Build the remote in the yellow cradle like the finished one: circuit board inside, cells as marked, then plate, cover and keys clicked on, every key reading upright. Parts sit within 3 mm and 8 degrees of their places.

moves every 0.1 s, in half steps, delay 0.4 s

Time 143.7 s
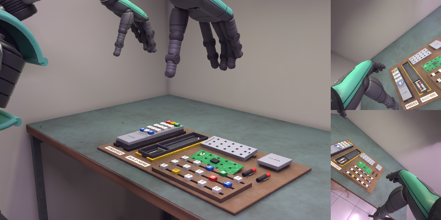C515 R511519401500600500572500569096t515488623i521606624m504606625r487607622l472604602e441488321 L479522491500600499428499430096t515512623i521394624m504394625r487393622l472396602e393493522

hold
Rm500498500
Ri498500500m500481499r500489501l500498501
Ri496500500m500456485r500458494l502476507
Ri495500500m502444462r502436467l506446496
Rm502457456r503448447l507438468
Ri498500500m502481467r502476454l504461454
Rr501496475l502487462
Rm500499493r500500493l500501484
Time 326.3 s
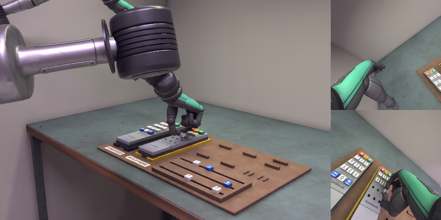C515 R510580488500600500574500567003t518533606i519558608m507545564r490541557l478541552e491509389 L472522548500600499428499430096t515512623i521394624m504394625r487393622l472396602e374500519

hold
hold
R500502500t500502499i500498499
R500504500t500501500i500499500
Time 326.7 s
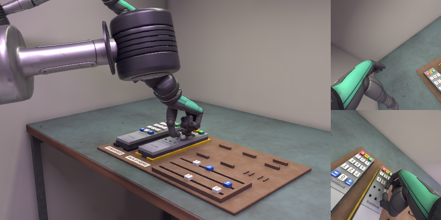C515 R510581488500600500574500567003t518533606i519558608m507545564r490541557l478541552e491510389 L472522548500600499428499430096t515512623i521394624m504394625r487393622l472396602e374500519

R500504500t500499500i500501500
Rt500498500i500502500
R498496497t500497500i500503500
R495494494i499505500m500499503r500500502l500499502
R493494485m500500506r500498503l501498503
R490500477m500499507r500499506l501498504
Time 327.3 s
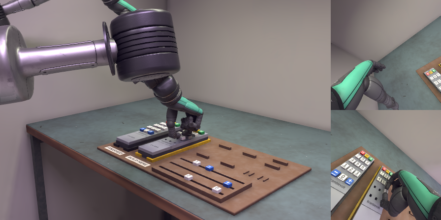C515 R510582489500600500574500567004t518533606i519558608m507545564r490541557l478541552e491510389 L472522548500600499428499430096t515512623i521394624m504394625r487393622l472396602e374500519

R494512482m500500506l501498503
R497524492m500500504r500499503l501499503
R499534498r500500502l500500502e499506506
R498542497r500500502
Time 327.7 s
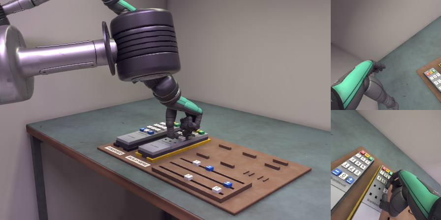C515 R509581487500600500574500567008t518530606i518563608m507544568r490540560l478540554e491510387 L472522548500600499428499430096t515512623i521394624m504394625r487393622l472396602e374500519

R496540495i499501504l500500501
Rl500500501
Ri499502507r500500501
Ri499503508
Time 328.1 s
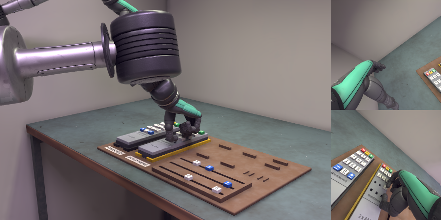C515 R509583485501600502575498567008t518530606i518562604m507544573r490540564l479539558e491510386 L472522548500600499428499430096t515512623i521394624m504394625r487393622l472396602e374500519

R492532493t500497500i498507509m500500501
R492512493i498509509l501500501
R494492492i498510509
R499486480i498509507
R503486462i498508505
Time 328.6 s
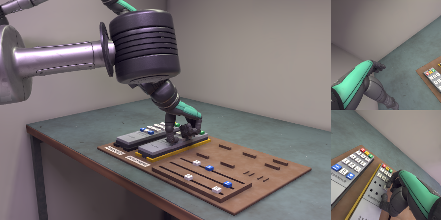C515 R509583486502600503575497566007t518530606i519562604m507544573r490540566l478539559e491511386 L472522548500600499428499430096t515512623i521394624m504394625r487393622l472396602e374500519

R506492434
R507496413i500498498
R509498401i501495495e496500401
R507498400i501495495e489500402
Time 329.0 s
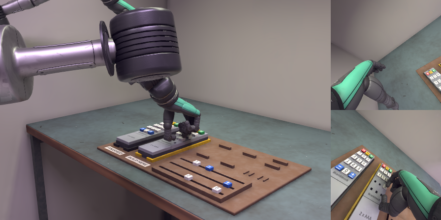C515 R508581483500600501574499567015t518527606i517570612m507544574r490540566l479539560e491509382 L472522548500600499429499430096t515512623i521394624m504394625r487393622l472396602e374500519

R507500400i501497497
R507500400
R509500401
R507502405
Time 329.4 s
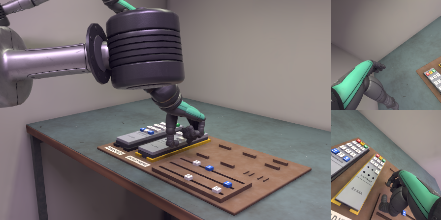C515 R510580465500600501575499567014t518527606i517569610m507544574r490540566l479539560e491510363 L472522548500600499428499430096t515512623i521394624m504394625r487393622l472396602e374500519

R504510428
R503516452
R503514478
hold
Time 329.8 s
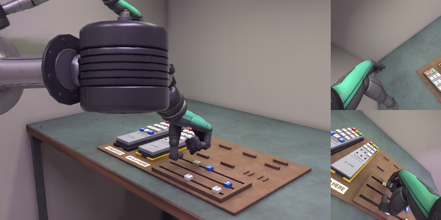C515 R511580444500600501574500567013t518527606i517567608m507544574r490540566l479539560e484515342 L472522548500600499428499430096t515512623i521394624m504394625r487393622l472396602e374500519

R500500500
hold
hold
hold
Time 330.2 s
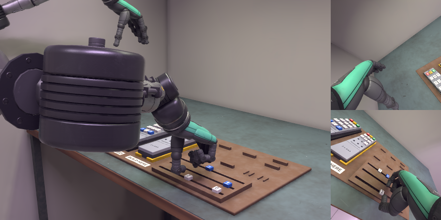C515 R512583436500600500574500567013t518527606i517567608m507544574r490540566l479539560e480517336 L472522548500600499428499430096t515512623i521394624m504394625r487393622l472396602e374500519

R498510504t500503500i500495500
R497520505
R497524505500502500500t500503500i501495500
R498516501t500503500i501495500
R500508500i501495500
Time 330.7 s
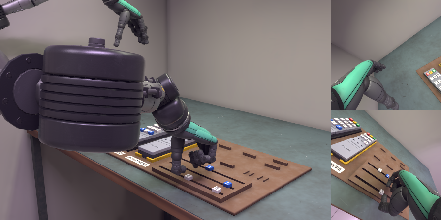C515 R511583436500600500574500567013t518527606i517567608m507544574r490540566l479539560e481517337 L472522548500600499428499430096t515512623i521394624m504394625r487393622l472396602e374500519

Rt500502500i500495500
Rt500503500i500495500
Rt500503500i500495500
Rt500500499i500498499
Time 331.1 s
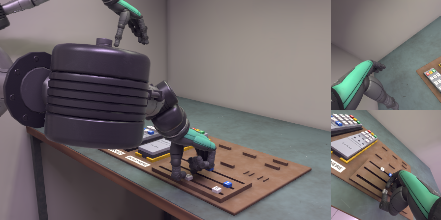C515 R511587436500600500575500566006t518531607i518561608m507544574r490540566l479539560e482517338 L472522548500600499428499430096t515512623i521394624m504394625r487393622l472396602e374500519

Rt501503498i501496497m500500497r500501498l500501498
R499500498t501503497r500500497l501500497
R499488498t500505498i501495498m500500497
R498474501m500500497r500500497l501500497
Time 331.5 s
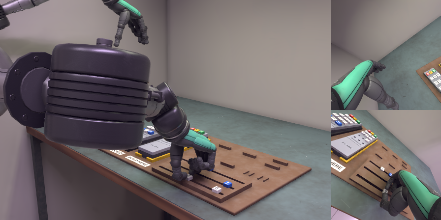C515 R511587437500600500575500566003t517533607i518557609m507544574r490540566l479539560e482517338 L472522548500600499428499430096t515512623i521394624m504394625r487393622l472396602e374500519

R499460511i501494497m500500497r500500497
R498456527m500500497l500500498
R496466562m500500497r500500497l500500498e529472556
R492482593e540464593
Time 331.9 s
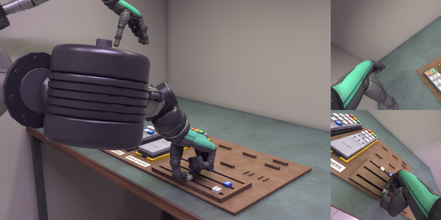C515 R511585436500600500575500566003t518533607i518558609m507544571r490540563l479539557e481517337 L472522548500600499428499430096t515512623i521394624m504394625r487393622l472396602e374500519

R490494613m500500497r500501498l500501498e541464616
R489498616
R488500614
R488498614502498499500r500501499l500501499
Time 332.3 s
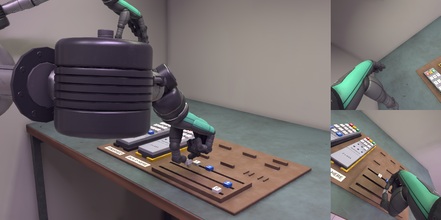C515 R510578445500600500575500566003t518533607i518557609m507544567r490540560l479539554e486512348 L472522548500600499428499430096t515512623i521394624m504394625r487393622l472396602e374500519

R490500613
R492500609e493494610
R493508587
R494514561
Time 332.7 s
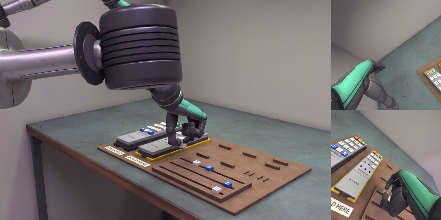C515 R509578469500600499575501566003t518533607i518557609m507544565r490541558l479540553e492508372 L472522548500600499428499430096t515512623i521394624m504394625r487393622l472396602e375501519

R497514528
hold
R502500499
hold
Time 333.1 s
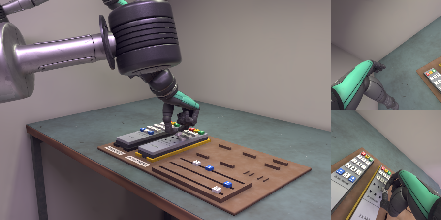C515 R507579489500600499574500567003t518533607i518557609m507544565r490541558l478541552e490508391 L472522548500600499428499430096t515512623i521394624m504394625r487393622l472396602e374500519

hold
R502502499
hold
R503504498
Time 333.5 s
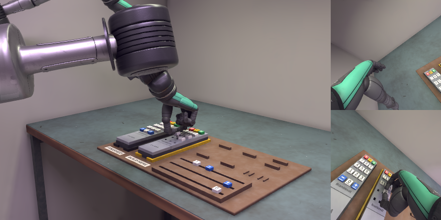C515 R507580492500600500574500567003t518533607i518557609m507544565r490541558l478541552e490509392 L472522548500600499428499430096t515512623i521394624m504394625r487393622l472396602e374500519

R502506499
R500506500
hold
hold
hold
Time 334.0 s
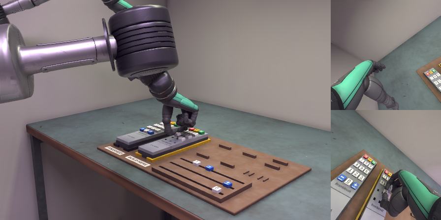C515 R508581491500600500574500567003t518533607i518557609m507544565r490541558l478541552e490509392 L472522548500600499428499430096t515512623i521394624m504394625r487393622l472396602e374500519

R500498500
R499496498
R500494500
R500496500
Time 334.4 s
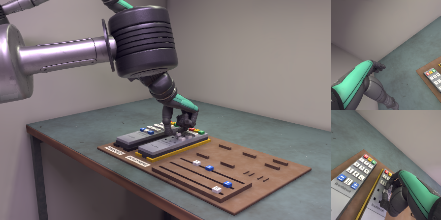C515 R507581492501600500574499567003t518533607i518557609m507544565r490541558l478541552e490509392 L472522548500600499428499430096t515512623i521394624m504394625r487393622l472396602e374500519

hold
hold
R499500498
hold
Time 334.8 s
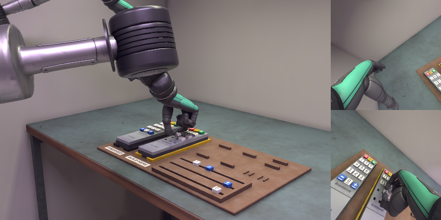C515 R508580492500600500574500567003t518533607i518557609m507544565r490541558l478541552e490509392 L472522548500600499428499430096t515512623i521394624m504394625r487393622l472396602e374500519

R499504498
R499506498
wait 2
R502504499
R502506499
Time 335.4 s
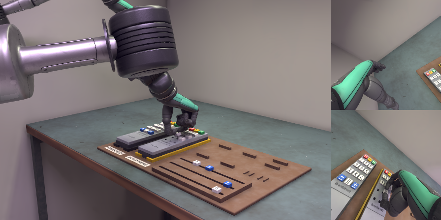C515 R507581491500600500574500567003t518533607i518557609m507544565r490541558l478541552e490509392 L472522548500600499428499430096t515512623i521394624m504394625r487393622l472396602e374500519

hold
hold
hold
R499498498
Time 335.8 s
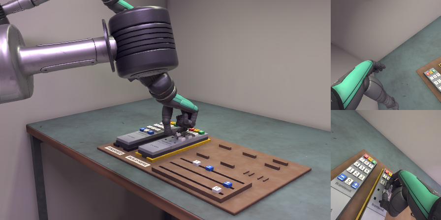C515 R507581491501600500574499567003t518533607i518557609m507544565r490541558l478541552e490509392 L472522548500600499428499430096t515512623i521394624m504394625r487393622l472396602e374500519

R499494498
R500492500
hold
hold
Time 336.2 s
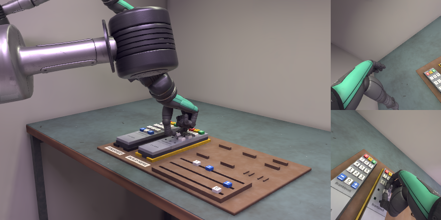C515 R507581491500600500574499567003t518533607i518557609m507544565r490541558l478541552e490509392 L472522548500600499428499430096t515512623i521394624m504394625r487393622l472396602e374501519

hold
R500500503
R498500504
R497504502
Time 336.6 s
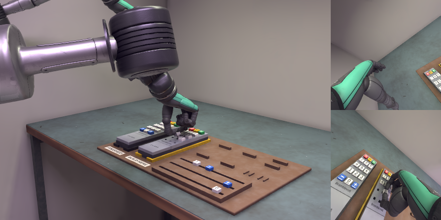C515 R507580491500600500574500567003t518533607i518557609m507544565r490541558l478541552e490509392 L472522548500600499428499430096t515512623i521394624m504394625r487393622l472396602e374500519

R498506501
hold
hold
hold
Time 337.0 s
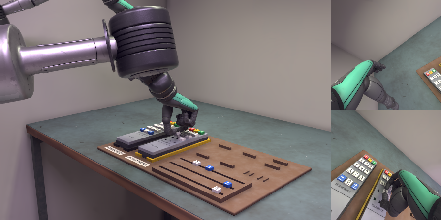C515 R507580492500600500574500567003t518533607i518557609m507544565r490541558l478541552e490509392 L472522548500600499428499430096t515512623i521394624m504394625r487393622l472396602e374500519

R497504500t500502499i500497499
R499506498t500500501i500499500
R500506500t500499500i500501500
Rt500498500i500502500
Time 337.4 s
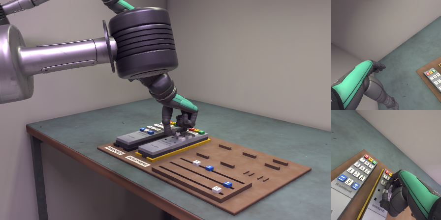C515 R507581492500600500574500567003t518533607i518557609m507544565r490541558l478541552e490510393 L472522548500600499428499430096t515512623i521394624m504394625r487393622l472396602e374500519

R500500497t500497500i500503500
R498496494t500496500i500504500
R492494483i499505500m500500503r500500502l500500502
R490498475t500500499i499504499m500500506r500499504l500499504
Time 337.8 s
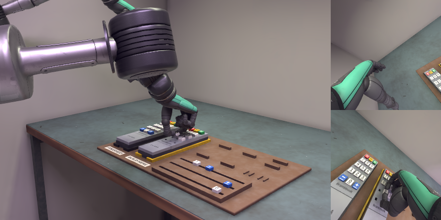C515 R507582492500600500574500567004t518532607i518558609m507544565r490541558l478541552e490510393 L472522548500600499428499430096t515512623i521394624m504394625r487393622l472396602e374500519

R492512481m500500506l500499503
R497524492m499500506l501498503e500502500
R499532498t500501500r500500502l501499503
R499536498r500500502l501499503
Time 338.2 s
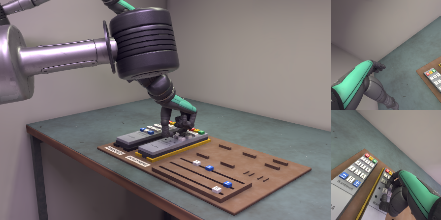C515 R506581489501600500574499567010t518528607i518563608m507544567r490541560l478541554e490510390 L472522548500600499428499430096t515512623i521394624m504394625r487393622l472396602e375500519

R499536498m500500501r500500502
Ri500501502r500500502
Ri500500503r500500502l500500501
hold
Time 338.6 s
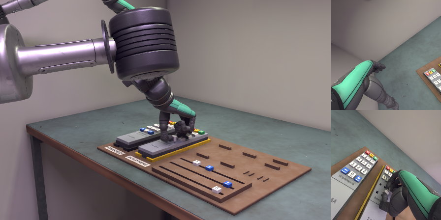C515 R506584488502600502574497567008t518530606i518563606m506544573r490540563l479539558e491510390 L472522547500600499428499430096t515512623i521394624m504394625r487393622l472396602e374500519

R498534497i499501504
R498536497i499502504
R498540497i499502504
R498544497i499503504
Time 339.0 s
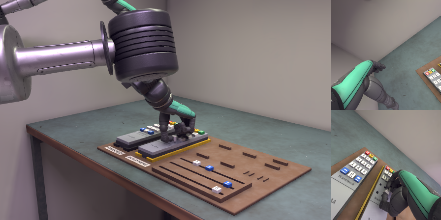C515 R506584489503600503575495566007t518530606i518562606m506543573r491540565l479539559e491511389 L472522547500600499428499430096t515512623i521394624m504394625r487393622l472396602e375500519

R496546495i499503505
hold
Ri499503505
Ri499503504
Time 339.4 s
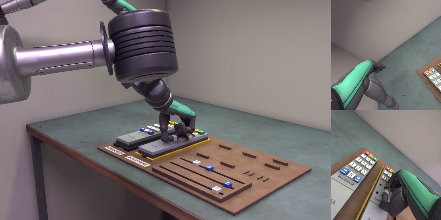C515 R506584489504600504575494566007t518530606i518562607m506543573r490540565l479539559e491511389 L471521547500600499428500430096t515512623i521394624m504394625r487393622l472396602e374500519

hold
R498552497
R498556497i499504504
hold
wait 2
